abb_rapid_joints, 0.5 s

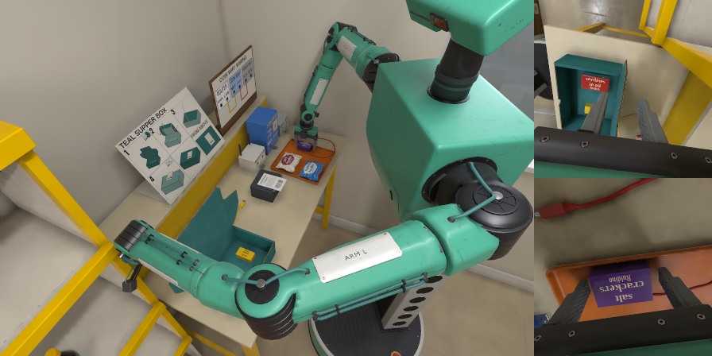R joints 53 85 -124 85 96 -18 -63, 228 -680 875, 2 -1 -100, -86 51 -2, 92. L joints 82 15 -96 50 96 -78 -85, 754 108 1134, -6 -11 -99, 87 -49 0, 40. Torso joints 913. Base. Camera 446 530 1931, 0 -69 -73, -100 7 -6
T_ROB_R: MoveAbsJ [53.0,85.4,-124.4,84.7,95.9,-17.6,-62.7], vmax, fine, tool0;
T_ROB_R: g_MoveTo 92.2;
T_ROB_L: MoveAbsJ [81.7,14.7,-95.5,50.3,96.1,-77.8,-85.0], vmax, fine, tool0;
T_ROB_L: g_MoveTo 39.7;
Set_torso [913.1];
Set_base [0.0,0.0,0.0];

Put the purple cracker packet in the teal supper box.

T_ROB_R: MoveAbsJ [53.0,85.4,-124.4,84.7,96.1,-17.8,-63.0], vmax, fine, tool0;
T_ROB_R: g_MoveTo 64.2;
T_ROB_L: MoveAbsJ [81.7,14.6,-95.5,50.2,96.1,-77.8,-85.1], vmax, fine, tool0;
Set_base [-0.1,0.0,0.0];
